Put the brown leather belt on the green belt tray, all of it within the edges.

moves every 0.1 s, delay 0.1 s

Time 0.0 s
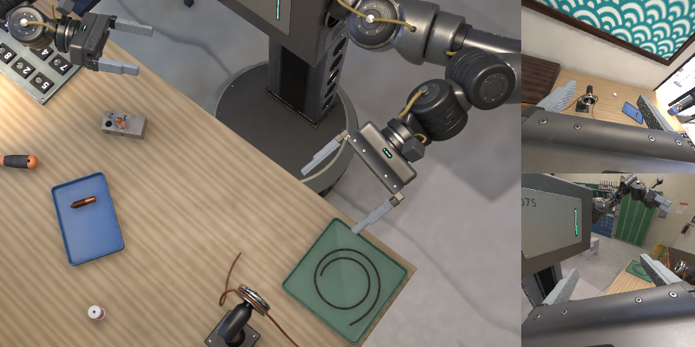C571 R441757402598513484490462408110e365782468 L523727316424529442436482575110e634725368

hold
L499502498506498502500
L498507496516495506497
L496514492526492509500
L494519487531490510490
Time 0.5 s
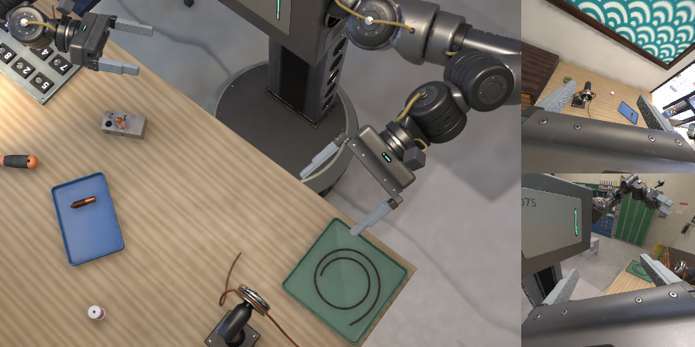C571 R441757402598513484490462408110e365782468 L522730314425535444433463565109e632722366

L492525483533488510500
L491530480534486509487
L491534477534485509500
L492537475534483508484
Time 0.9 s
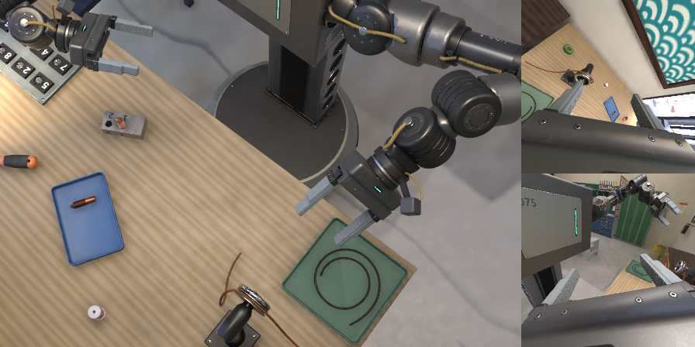C571 R441757402598513484490462408110e365782468 L519742306430551451432431525087e626716358

L493540474533482507500
L495543472532480506481
L497546471532479505500
L500548470531478505485
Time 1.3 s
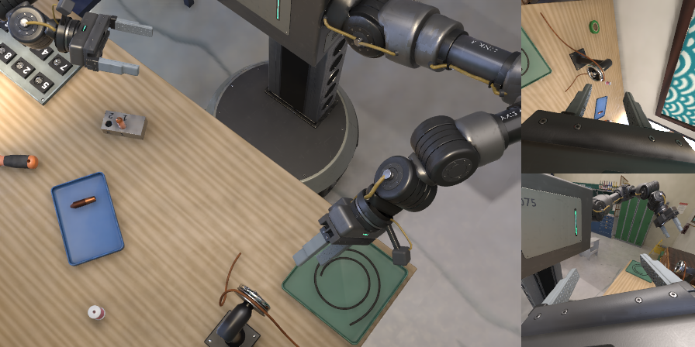C571 R441757402598513484490462408110e365782468 L516760294437567460439426472054e616711349

L503550470529477504500
L505552470528476503500
L504554472526476501500
L500555474525476501500
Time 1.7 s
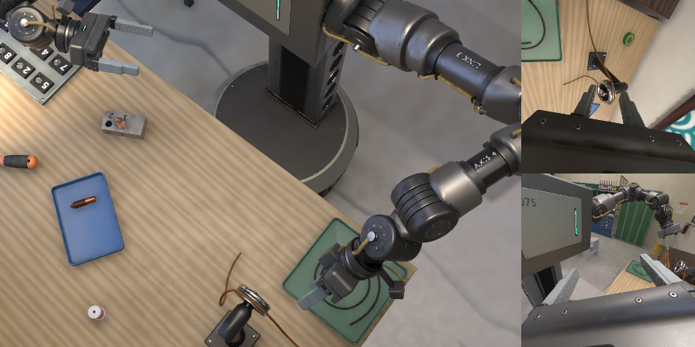C571 R441757402598513484490462408110e365782468 L517781282446579471459445427042e604710339

L495553477522477500500
L490550481520478500497
L489542486516481500500
L490530492511486500500
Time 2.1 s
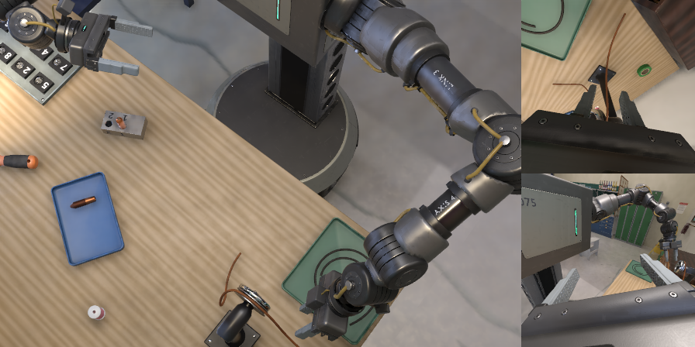C571 R441757401598513484490462408110e365782468 L514802274454586480486470406039e588714327

L493516496505492500500
hold
hold
L500499500500500500500
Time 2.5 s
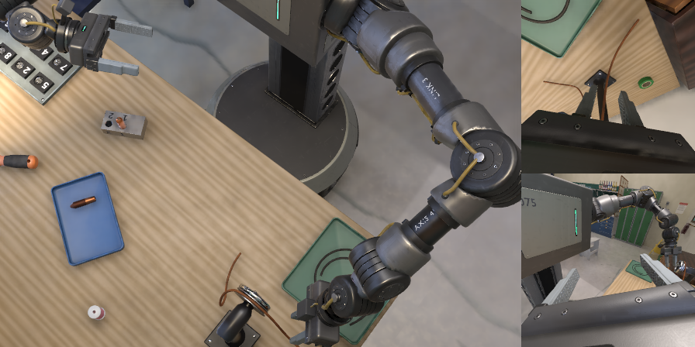C571 R441757402598513484490462408110e365782468 L512806273455587480492474404039e584715325

L500500500
hold
hold
hold
hold
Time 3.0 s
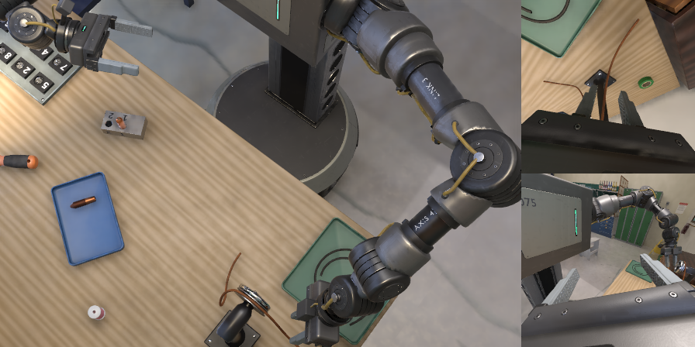C571 R441757402598513484490462408110e365782468 L512806273455587480492475404039e584715325

L500501500500500500496
L497507500
L494514499500501500492
L491520499
L489522497500500500497
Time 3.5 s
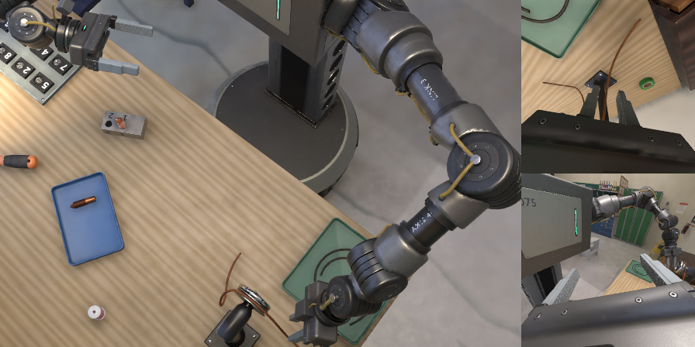C571 R441757402598513484490462408110e365782468 L511810273455587481492475404031e581718323

L490520497
L492517498
L496509499
L498502499
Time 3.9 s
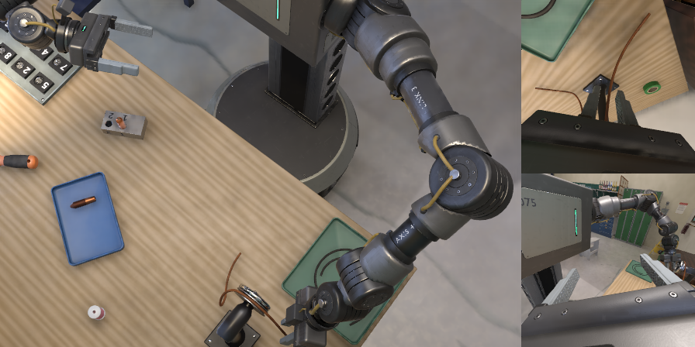C571 R441757401598513484490462408110e365782468 L507818272455587481492475404028e577721321

hold
L500500500500500500472
hold
hold
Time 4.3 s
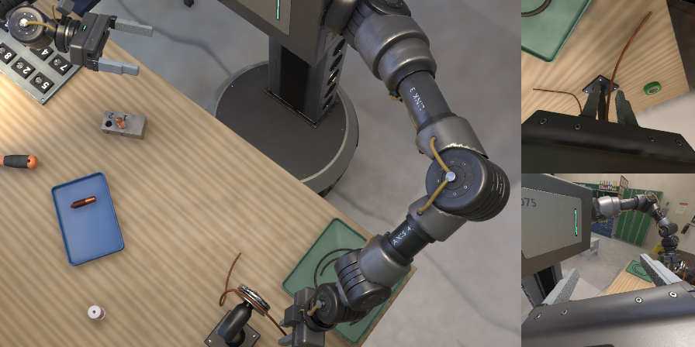C571 R441757402598513484490462408110e365782468 L507819272455587481492475404020e576721321

hold
L500499501
hold
hold
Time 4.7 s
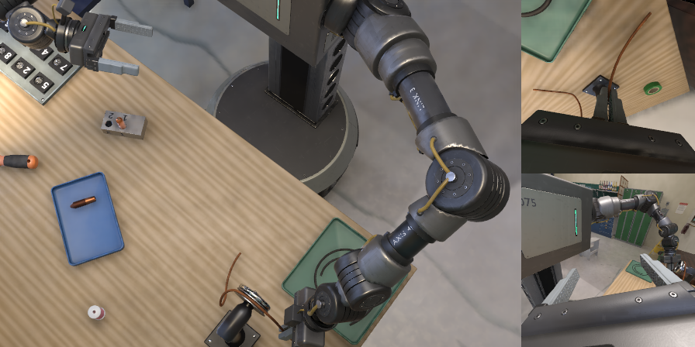C571 R441757402598513484490462408110e365782468 L507818272455587481492475404004e576721321

hold
L503495500
L507488500499501500500
L512476501
L515466503
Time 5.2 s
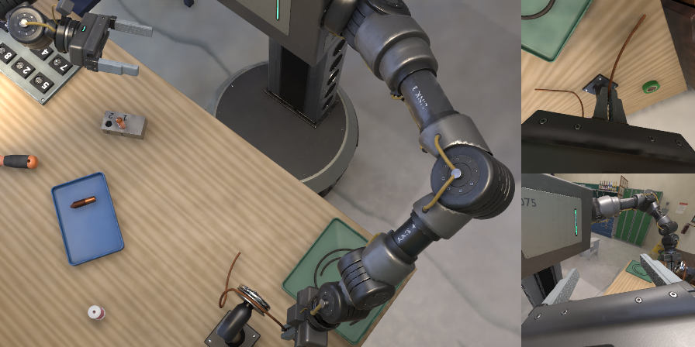C571 R441757401598513484490462408110e365782468 L509814272455587480491474404004e580719322

L515455505499500499500
L512448508
L508443510498500499500
L504442511
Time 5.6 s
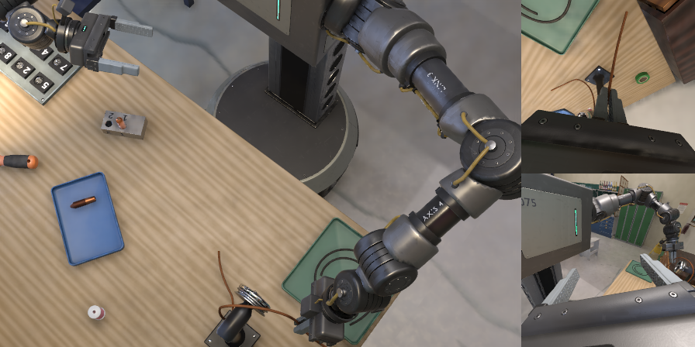C571 R441757401598513484490462408110e365782468 L514794274455587479491472404004e588709330

L500441512
L497442514501500499500
L495443516502500499500
L494444519503500500500
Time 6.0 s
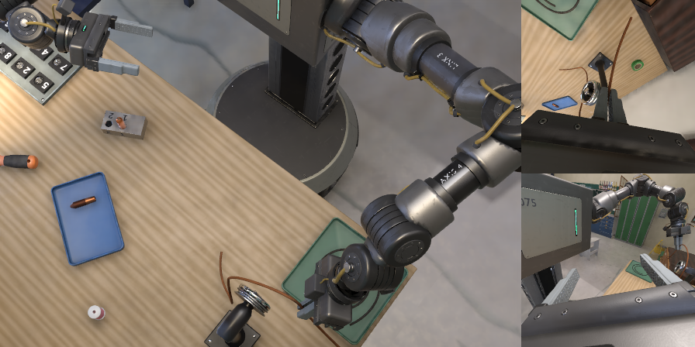C571 R441757401598513484490462408110e365782468 L514770280456587479491472404004e591697337

L494445522504500501500
L495448524505499503500
L499449524506499504500
L505452524507499505500
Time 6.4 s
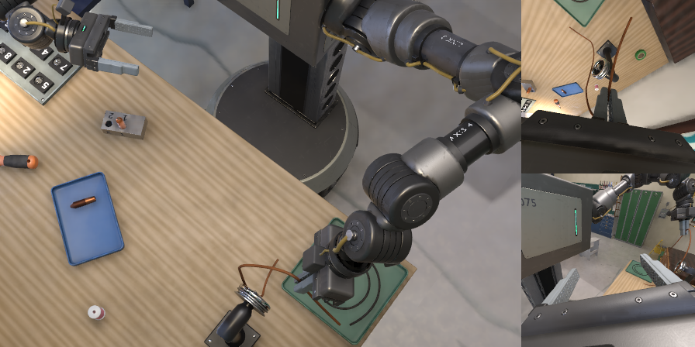C571 R441757402598512484490462408110e365782468 L512748289453587484493478403004e592689345

L513456524507500506500
L519462522507499507500
L523470518508499508500
L525479513508499509500
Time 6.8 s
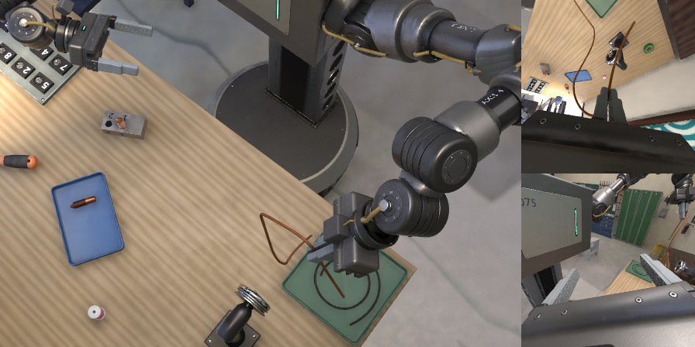C571 R441757402598513484490462408110e365782468 L519732298445583491496487401004e601688352

L529490503506498508500
L533499493505497506500
L535506487503496503500
L536509485501496502500
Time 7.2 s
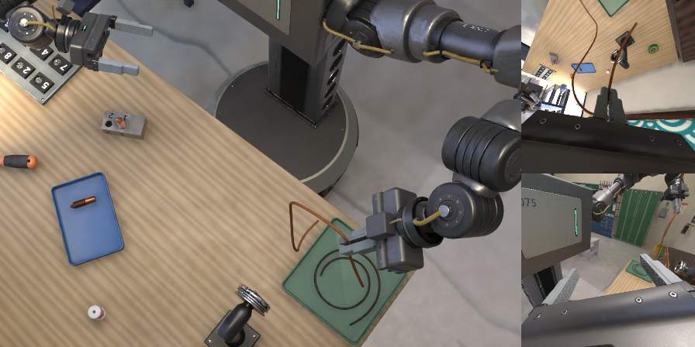C571 R441757401598513484490462408110e365782468 L532730297438578495501494400004e610694355

L535511486500495500500
L534513488499496500500
L529513490499497499500
L523513491500497500500
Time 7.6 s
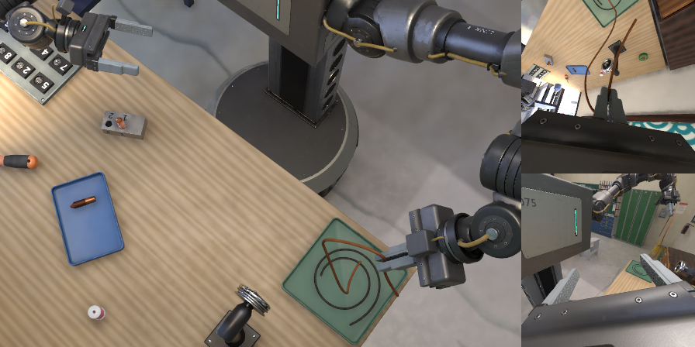C571 R441757402598513484490462408110e365782468 L546735292437577491506493400004e615699356

L516512493500497500500
L510511495
L505505497499499499500
L502502499500499499500
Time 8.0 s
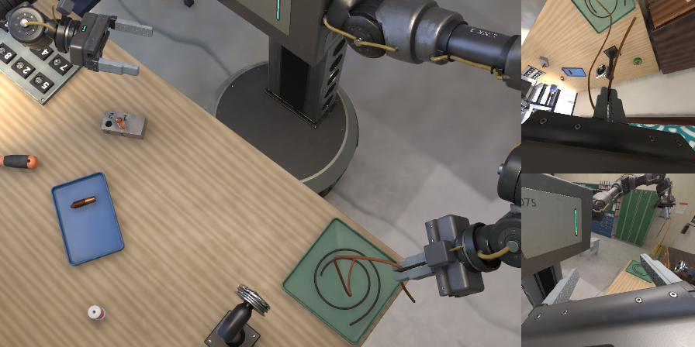C571 R441757401598513484490462408110e365782468 L551740289438577489509493401004e617702356

hold
hold
hold
hold
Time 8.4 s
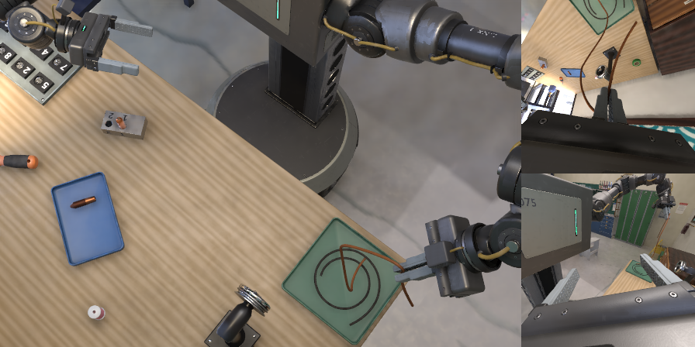C571 R441757402598513484490462408110e365782468 L551740289438578489510493401004e617702356

hold
hold
hold
hold
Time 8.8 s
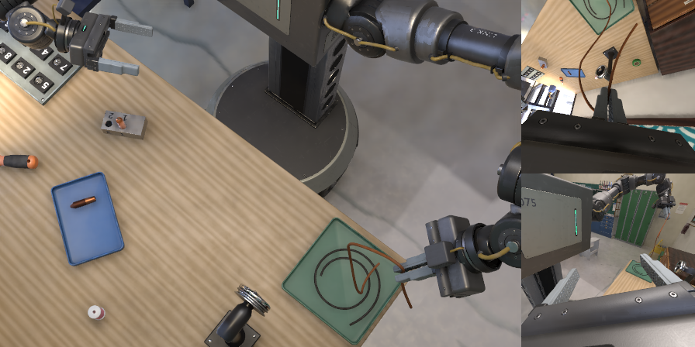C571 R441757402598513484490462408110e365782468 L551740289438578489510493401004e617702356

hold
hold
hold
hold
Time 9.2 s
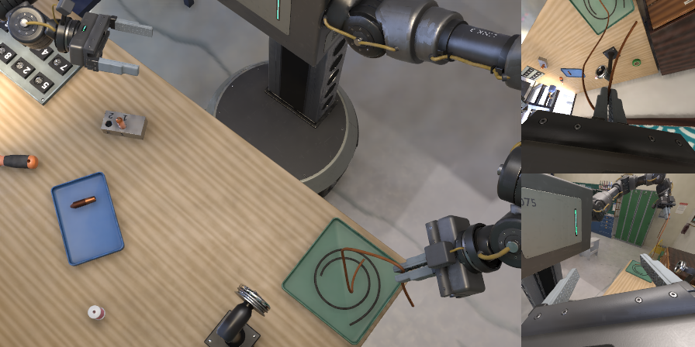C571 R441757402598513484490462408110e365782468 L551740289438578489510493401004e617702356

hold
hold
hold
hold
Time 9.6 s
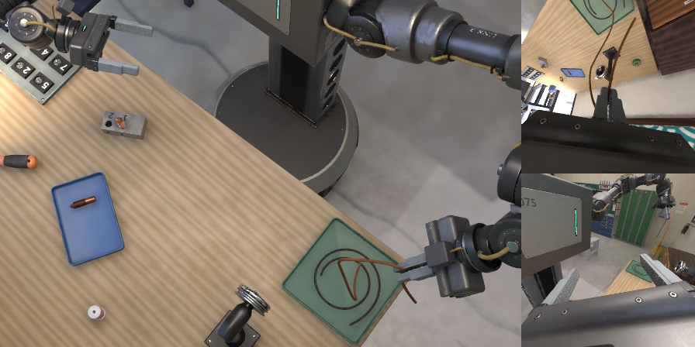C571 R441757402598513484490462408110e365782468 L551740289438578489510493401004e617702356

hold
hold
hold
hold
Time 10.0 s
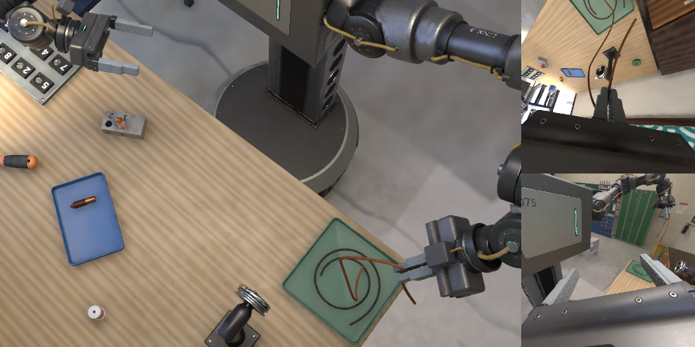C571 R441757402598513484490462408110e365782468 L551740289438578489510493401004e617702356

hold
hold
hold
hold
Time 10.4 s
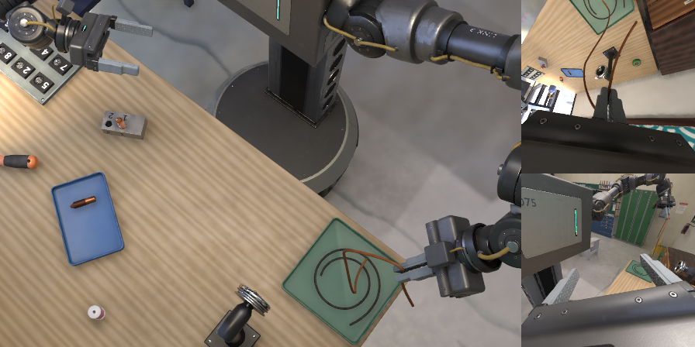C571 R441757402598513484490462408110e365782468 L551740289438578489510493401004e617702356

hold
hold
hold
hold
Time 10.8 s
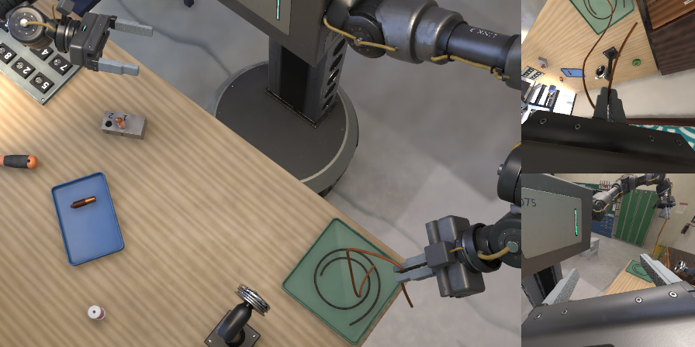C571 R441757402598513484490462408110e365782468 L551740289438578489510493401004e617702356

hold
hold
hold
hold
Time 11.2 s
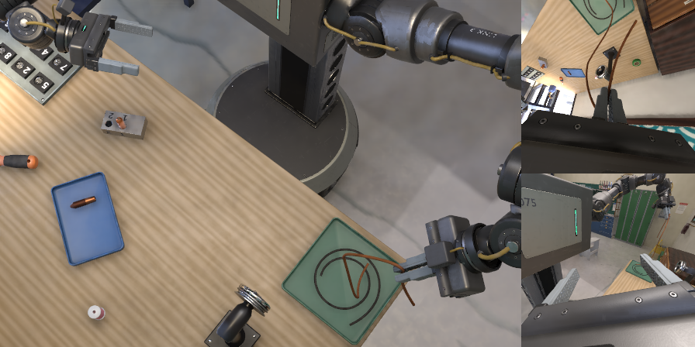C571 R441757402598513484490462408110e365782468 L551740289438578489510493401004e617702356

hold
hold
hold
hold
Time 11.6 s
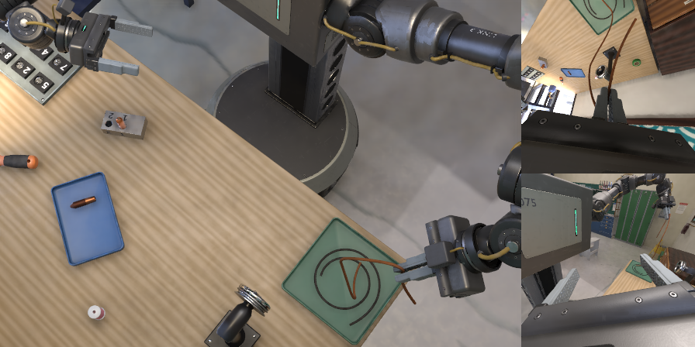C571 R441757402598513484490462408110e365782468 L551740289438578489510493401004e617702356

hold
hold
hold
hold
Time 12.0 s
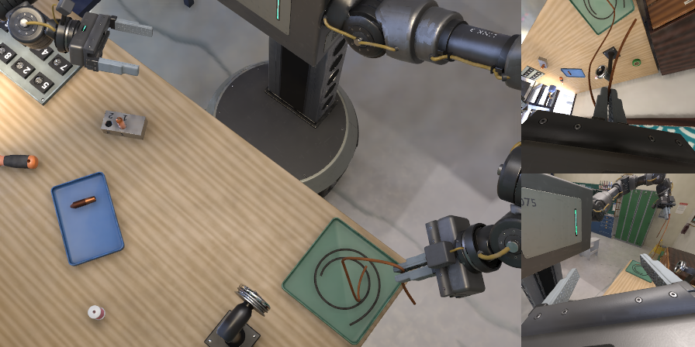C571 R441757402598513484490462408110e365782468 L551740289438578489510493401004e617702356

hold
hold
hold
hold
